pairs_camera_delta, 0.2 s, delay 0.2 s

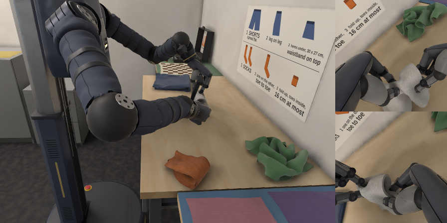R 114 -22 903, -16 -20 97, 88 42 23, 0, tips 15 36 125, 17 51 125, 6 44 65, -10 40 58, -21 39 53. L 133 -79 921, -10 94 32, -98 -14 11, 0, tips 15 -32 124, 17 -49 125, 6 -45 63, -10 -43 56, -22 -42 51. Base. Camera 624, 4 -89 -45

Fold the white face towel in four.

R: position x=-2 y=-1 z=+0 grip=+1 thumb thumb_x=+4 thumb_y=+32 thumb_z=-15 index index_x=+6 index_y=-30 index_z=-16 middle middle_x=+0 middle_y=+1 middle_z=-2 ring ring_x=-1 ring_y=+2 ring_z=-2 little little_x=+0 little_y=+1 little_z=-1 | L: position x=+0 y=+0 z=+0 rotation rx=+0.0 ry=+0.0 rz=-0.1 thumb thumb_x=+3 thumb_y=-30 thumb_z=-13 index index_x=+6 index_y=+29 index_z=-17 middle middle_x=+0 middle_y=+0 middle_z=+0 ring ring_x=+0 ring_y=+0 ring_z=+0 little little_x=+0 little_y=+0 little_z=+0 | base forward=+0 left=+0 turn_left=+0.0
